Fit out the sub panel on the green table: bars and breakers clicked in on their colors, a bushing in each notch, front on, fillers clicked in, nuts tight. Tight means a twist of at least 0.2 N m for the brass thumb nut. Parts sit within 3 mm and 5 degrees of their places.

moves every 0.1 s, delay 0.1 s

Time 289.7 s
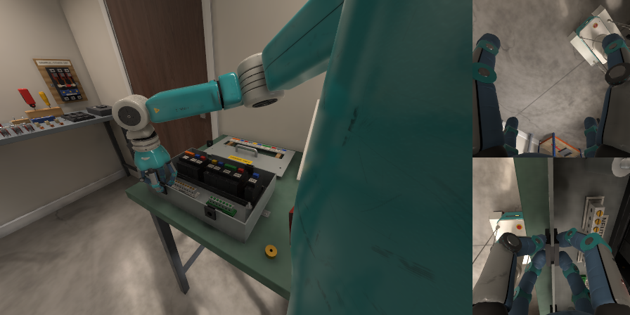C530 R447575339505600502597495523016t500487622i516500622m500517622r486500623e514506345 L383480230501600500550500587126t500573623i573500623m500427623r427500623e398447163 E440530

R500501500i456503443m501457436r543504446
Ri456503443m501457436r543504446
Ri456503443m501457436r543504446
Rt500519489i461502464m501461462r537503466
Rt500505498i489502495m501488494r511502495
Rt500499500i501500500m500501500r499500500
Rt500498500i502500500m500503500r497500500
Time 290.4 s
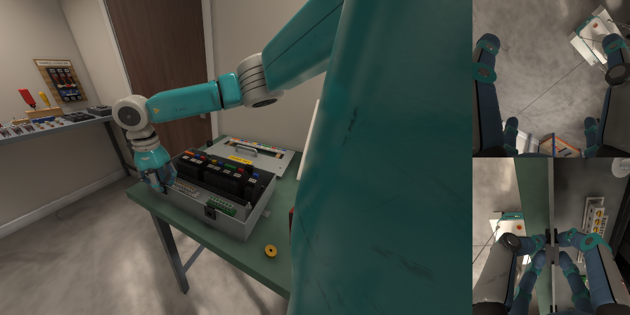C530 R446575339505600502597495523017t500486622i516500622m500517622r486500623e514506345 L383480230501600500550500587126t500573623i573500623m500427623r427500623e398447163 E440530

Rt500497500i503500500m500504500r496500500
Rt500495500i505500500m500505500r493500500
Rt500492500i506500500m500507500r491500500
Rt500492500i506500500m500505500
Rt500495501i503500500m500502500r496500500
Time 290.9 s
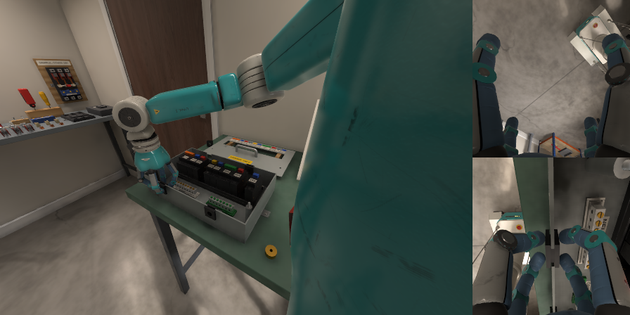C530 R447575339505600502597495523031t500479622i522500623m500524623r478500623e514506344 L383480230501600500550500587126t500573623i573500623m500427623r427500623e399447163 E440530

hold
R501494499
R501480499
R504467503500503500500
R514463512501513499500
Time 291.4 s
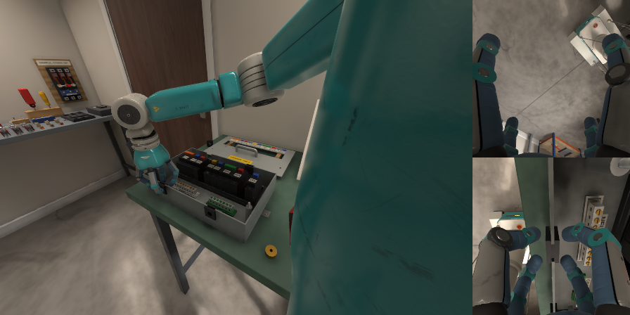C530 R447570339505600502597495523036t500475623i525500623m500525623r476500623e515503347 L383480230501600500550500587126t500573623i573500623m500427623r427500623e399447163 E440530

R525469522501525497500
R534482531501535496500
R540494536501541496500
R542499537502544495500
R542499538503544495500
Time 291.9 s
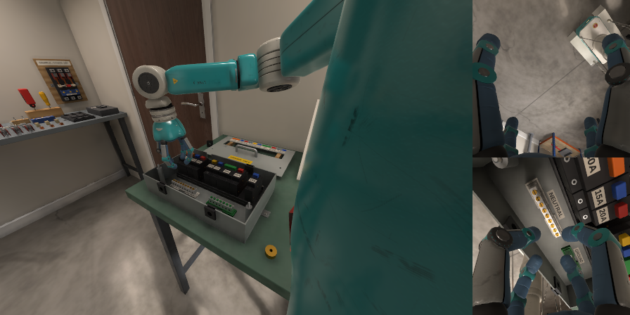C530 R463560354511599500594490466036t500475623i525500623m500525623r476500623e530498353 L383480230501600500550500587126t500573623i573500623m500427623r427500623e398447163 E440530

R542499538504544495500
R542499538505544495500e529497504
R542499538506543496500
R542499538507543496500
R542499538508544496500
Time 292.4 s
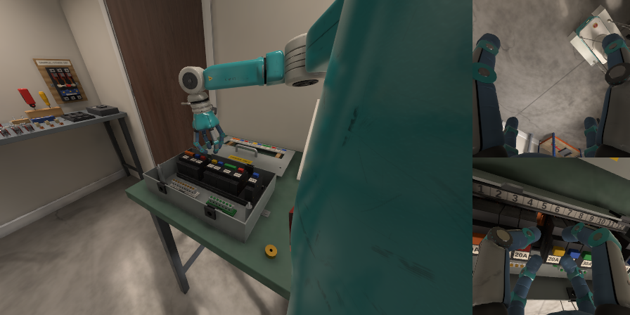C530 R485560374518598497538490408036t500475623i525500623m500525623r476500623e545495356 L383479230501600500550500587126t500573623i573500623m500427623r427500623e399447163 E440530

R542499538508543496500
R542499538509543495500
R542499538510543496500
R541500537510542496500
R539499535510539496500
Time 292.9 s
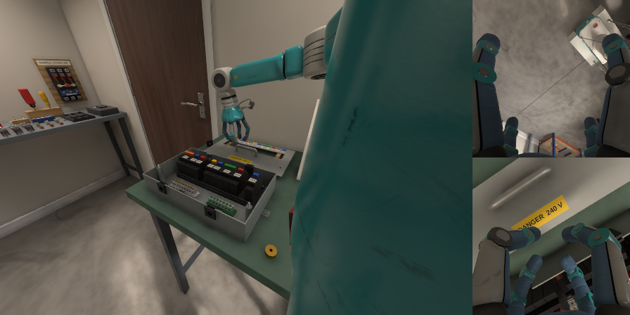C530 R508560395523597497460507409036t500475623i525500623m500525623r476500623e554492356 L383479230501600500550500587126t500573623i573500623m500427623r427500623e399447163 E440530

R531499527509531497500
R521499518506521498500
R511499509503510499500
hold
hold
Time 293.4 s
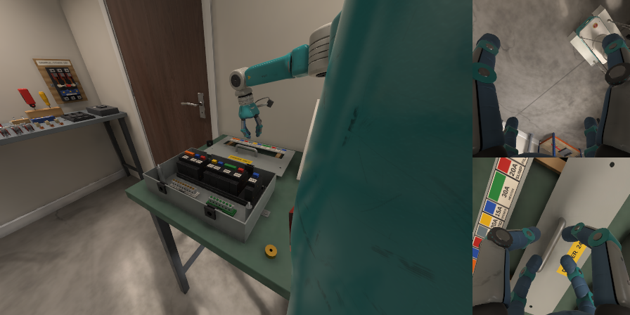C530 R520560406525597498427518434036t500475623i525500623m500525623r476500623e555491356 L383479230501600500550500587126t500573623i573500623m500427623r427500623e398447163 E440530

hold
B502500500
B509500500
B520500500
B533500500
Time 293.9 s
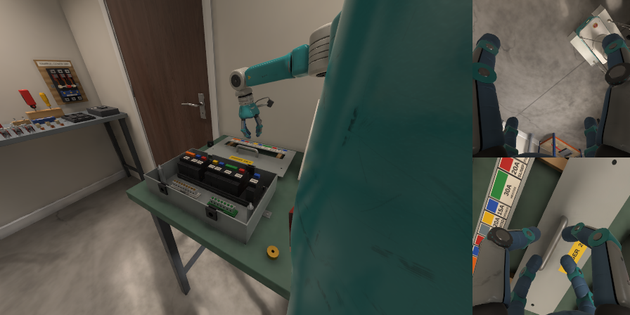C530 R519560406525597498427518434036t500475623i525500623m500525623r476500623e554491357 L383479230500600500550500587126t500573623i573500623m500427623r427500623e397447163 E440530

B544500499
B552500499
B559500499
B563500498
B564500498
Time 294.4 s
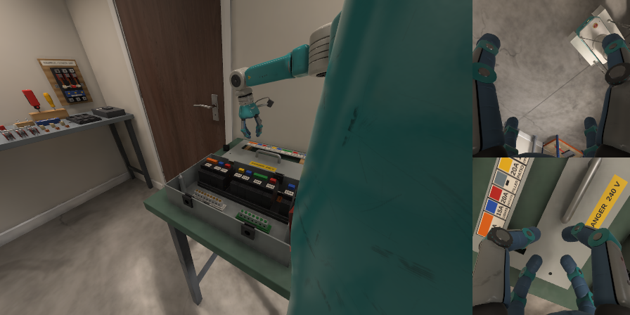C530 R519560406525597498427518434036t500475623i525500623m500525623r476500623e558491355 L383479230501600500550500587126t500573623i573500623m500427623r427500623e401447161 E440530

B561500498
B555500498
B547499499
B537499499
B525499501
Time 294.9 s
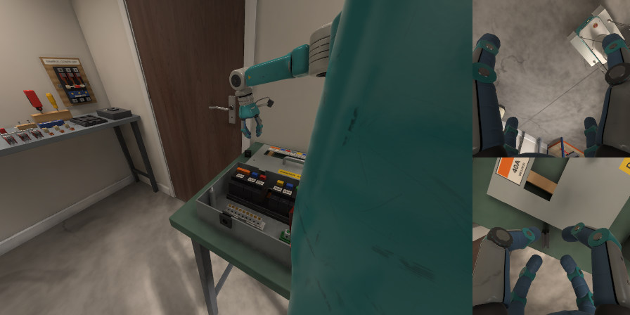C530 R520560405526597498427518434036t500475623i525500623m500525623r476500623e556491356 L383479230501600500550500587126t500573623i573500623m500427623r427500623e399446162 E440530

B512499503
hold
hold
R501498499
hold
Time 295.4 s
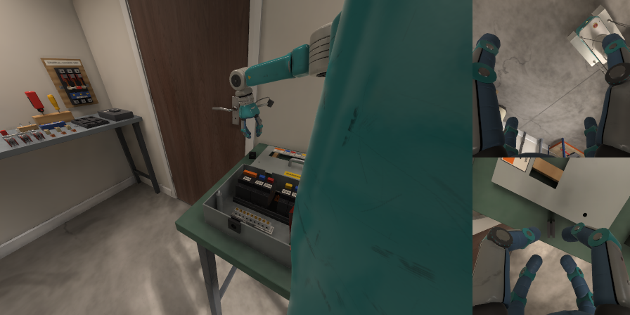C530 R519560406525597498427518434036t500475623i525500623m500525623r476500623e555491356 L383479230501600500550500587126t500573623i573500623m500427623r427500623e398447163 E440530

hold
hold
hold
hold
hold
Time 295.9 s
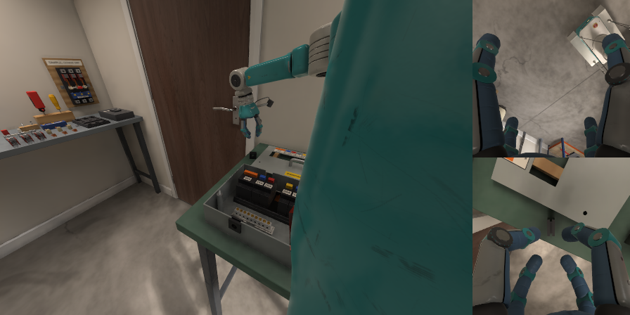C530 R519560406525597498427518434036t500475623i525500623m500525623r476500623e555491356 L383479230501600500550500587126t500573623i573500623m500427623r427500623e398447163 E440530

R501514500r499500500
R503528499
R504532498
R502525499
R500514499
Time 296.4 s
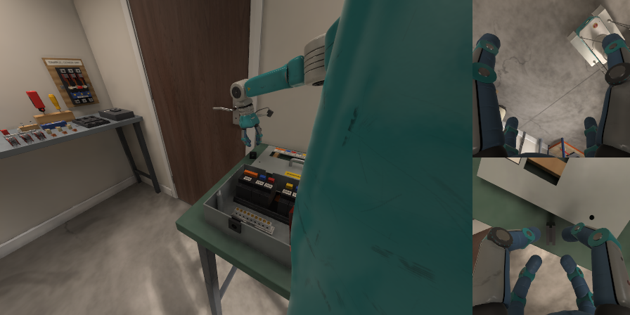C530 R520571405525597498427518434036t500475623i525500623m500525623r475500623e553496355 L383479230501600500550500587126t500573623i573500623m500427623r427500623e398447163 E440530

hold
R501499500
hold
R501499500
R501502501496500501500
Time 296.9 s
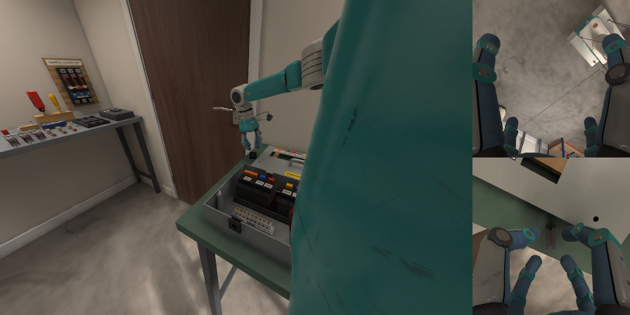C530 R520573405525597498427518434036t500475623i525500623m500525623r475500623e551498355 L383479230501600500550500587126t500573623i573500623m500427623r427500623e398447163 E440530

R501505502491500502500
R501507501489501503500
R502507502489501503500
R502506501491501502500
R501503499494501501500e449500492
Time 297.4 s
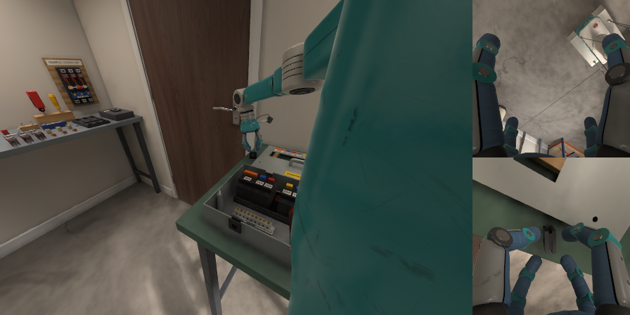C530 R521577406521596480426502433036t500475623i525500623m500525623r475500623e534501353 L383479230501600500550500587126t500573623i573500623m500427623r427500623e398447163 E440530

R502500498e464499495
R502499498499500500500e485498497
hold
hold
R501500502503500499500e525503504
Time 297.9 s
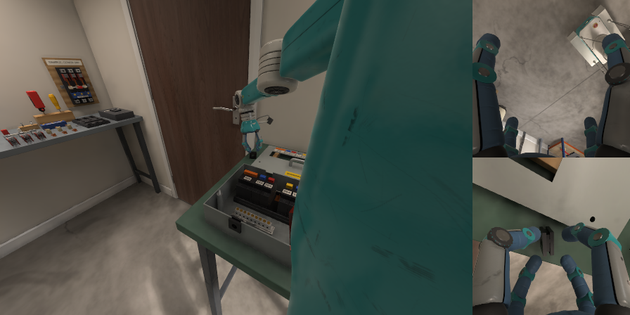C530 R521577406520595478425500433036t500475623i525500623m500525623r475500623e525500351 L383479230501600500550500587126t500573623i573500623m500427623r427500623e398447163 E440530

R500499500505500498500e547504506
R503498497506500498500
R502497497506499499500
R500497498506499499500
R499498499506499499500
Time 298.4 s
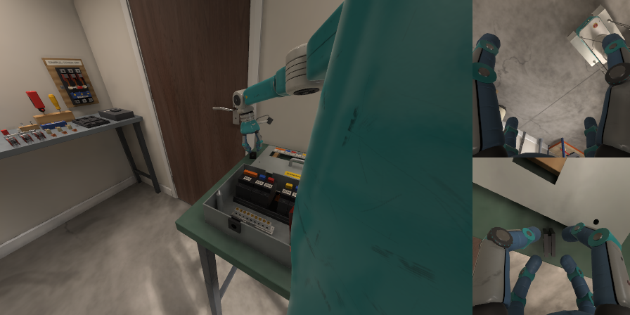C530 R521577406523596488426510433036t500475623i525500623m500525623r475500623e544501354 L383479230501600500550500587126t500573623i573500623m500427623r427500623e398447163 E440530

R501498499506500499500
R501498499506500498500
R501498499506499498500
R500499498504499499500
hold
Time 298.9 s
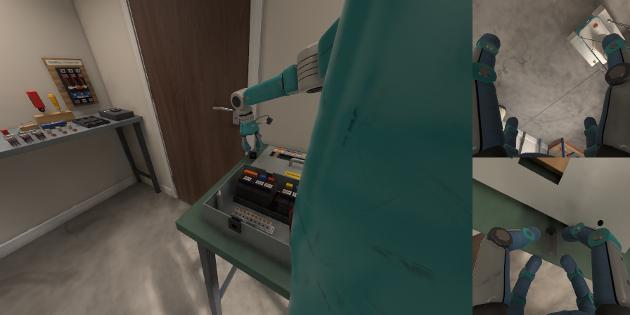C530 R521577405526596498428519433036t500475623i525500623m500525623r475500623e550499354 L383479230501600500550500587126t500573623i573500623m500427623r427500623e399447163 E440530

hold
hold
R501504500
R500510500
R500512500
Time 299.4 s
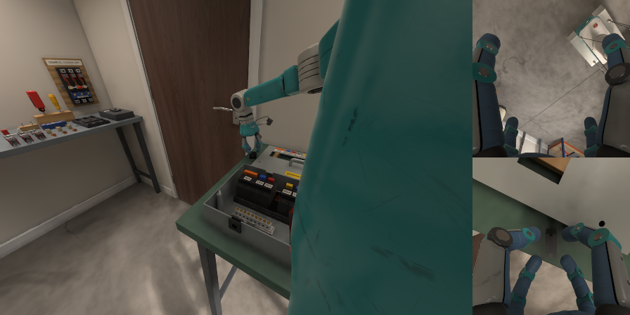C530 R521580406526596498428519434036t500475623i525500623m500525623r475500623e549501354 L383479230501600500550500587126t500573623i573500623m500427623r427500623e398447163 E440530

R500510500
R501505500
hold
hold
Rt500504500i497500500m500497500r503500500
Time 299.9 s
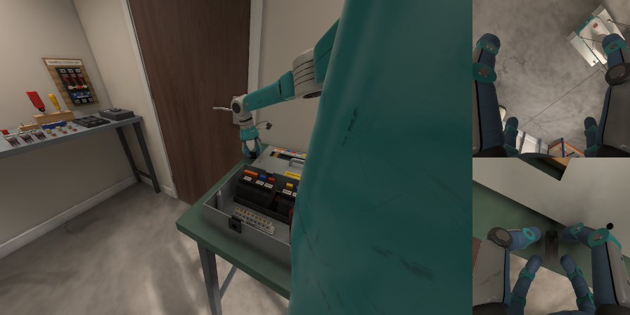C530 R521583406526596498428519434036t500475623i525500623m500525623r475500623e547502353 L383479230501600500550500587126t500573623i573500623m500427623r427500623e398447163 E440530

Rt500505500i496500500m500496500r504500500
Rt500505500i496500500r504500500
Rt500505500i496500500m500496500r504500500
Rt500505500i496500500m500496500r504500500
Rt500505500i496500500m500496500r504500500
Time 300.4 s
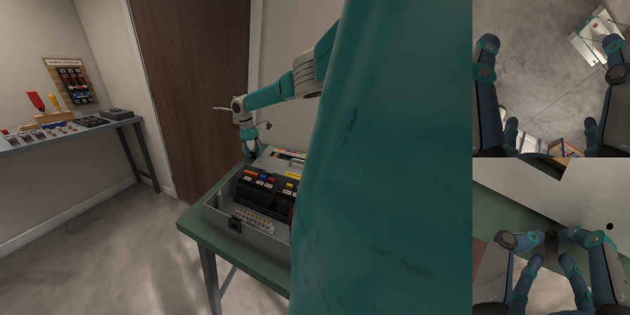C530 R521583406526596498428519434024t500482623i520500623m500520623r480500623e547502353 L383479230501600500550500587126t500573623i573500623m500427623r427500623e399447163 E440530

Rt500505500i495500500m500496500r504500500
Rt500500499i501500500m500496500r505500500
Rt500499499i501500500m500501500r505500500
Rt500510495i487500494m500488494r511500494
Rt500527483i464500475m500467476r532500476
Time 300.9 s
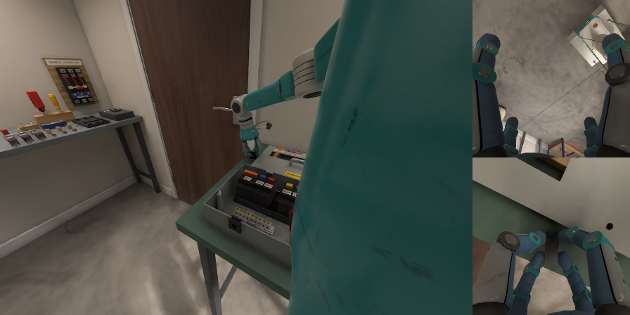C530 R521583406526596498428519434020t500484623i519500623m500518623r484500623e547502353 L383479230501600500550500587126t500573623i573500623m500427623r427500623e399447163 E440530

Rt500537468i454500451m500455452r543500451
R501496499t500537464i454500444m500455445r544500446
R501483499i455500446
R501468500t500536465
R501455499t500535466
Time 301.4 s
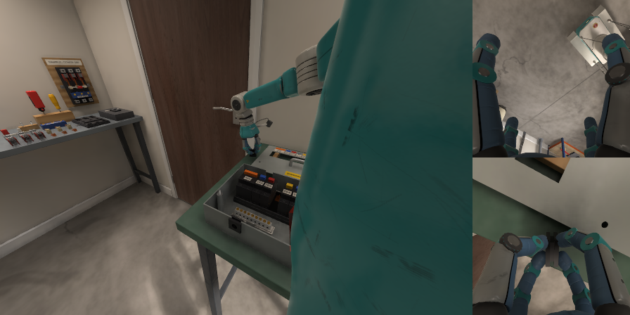C530 R521576406526596499428519434015t500488621i516500622m500516622r485500622e551499354 L383479230501600500550500587126t500573623i573500623m500427623r427500623e399447163 E440530

R501449494
R504452481500504500500
R506462466500509500500
R508478454500513500500
R508492447499514500500
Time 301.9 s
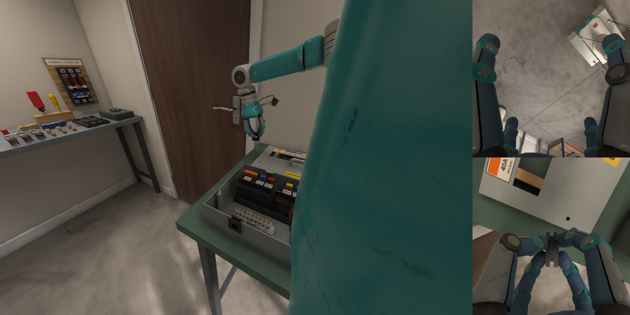C530 R523555393526596497421520442015t500488621i516500622m500516622r485500622e566484355 L383479230501600500550500587126t500573623i573500623m500427623r427500623e398447163 E440530

R508498445499515501500
R508499444499515501500e523486493
R509499444499515500500
R508499447499514500500
R506499458499512500500
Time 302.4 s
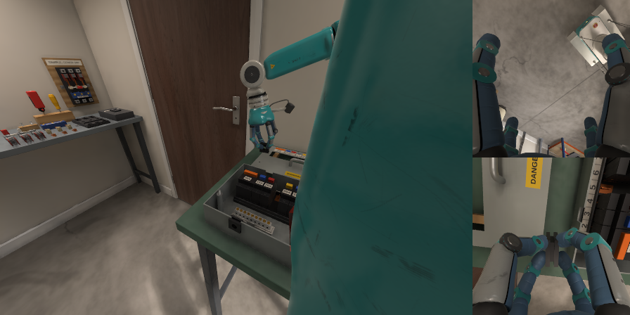C530 R527555363524597490408519465015t500488621i516500622m500516622r485500622e578475352 L383479230501600500550500587126t500573623i573500623m500427623r427500623e398447163 E440530

R505499470499508500500
R503499484499504500500
hold
R500499499
hold
